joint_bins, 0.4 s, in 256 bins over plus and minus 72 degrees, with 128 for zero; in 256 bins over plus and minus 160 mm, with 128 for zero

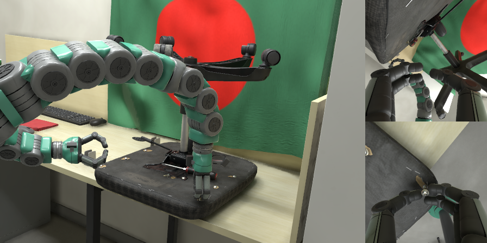R joints 19 19 10 13 -11 24 117, 648 -582 77, 0 0 -100, -86 -52 0, 5, tips 0 -15 131, 12 11 132, -12 3 128. L joints -9 17 -29 29 5 -30 -101, 681 -235 152, 58 -82 1, 58 42 70, 11, tips 0 15 130, 12 -13 131, -12 -14 131. Camera -406 -931 591, 90 36 -25, 39 -92 7

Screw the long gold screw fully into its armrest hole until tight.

130 128 127 128 129 128 40 32 128 128 128 128 129 127 128 134 129 128 128 128 128 128 128 128 22 128 128 128 128 128 128 128 128 128
